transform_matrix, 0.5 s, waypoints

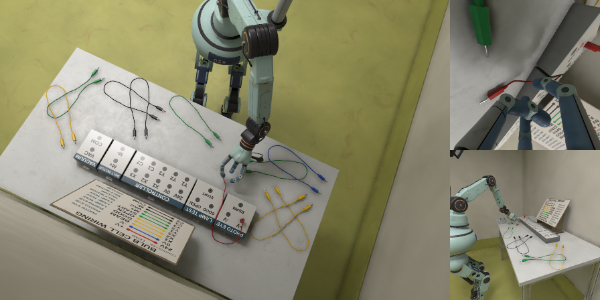R 614 72 46, 67 -30 -68, 62 -27 74, 33, tips 0 28 101, 20 11 147, -20 12 146. Base. Camera 990 -76 1531, -31 8 -95, -10 99 11
matrix: 0.410 0.620 0.669 0.614 0.912 -0.274 -0.305 0.072 -0.005 0.735 -0.678 0.046; gripper: 0.033; thumb: 0.000 0.028 0.101; index: 0.020 0.011 0.147; middle: -0.020 0.012 0.146
base: 0.000 0.000 0.000

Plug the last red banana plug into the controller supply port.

gripper: 0.034; thumb: 0.000 0.029 0.102
base: 0.006 0.015 0.000
